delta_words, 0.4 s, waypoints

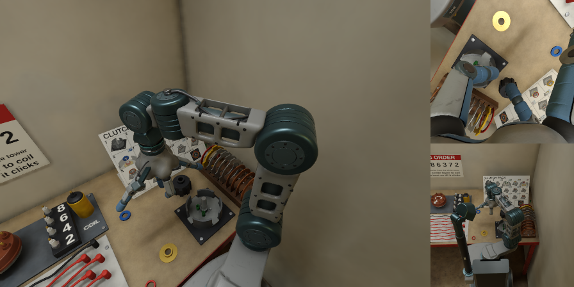R -151 468 351, 0 100 0, -59 0 81, 22, tips 0 -21 157, 124 0 138, 0 21 157, -124 0 138. Base. Camera 1569, 0 64 77, 100 0 0

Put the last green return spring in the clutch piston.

R right 27 up 7 away 71 tipaway 1 cw 25 tipright 2t500500500m500500500r500500500 B500500500
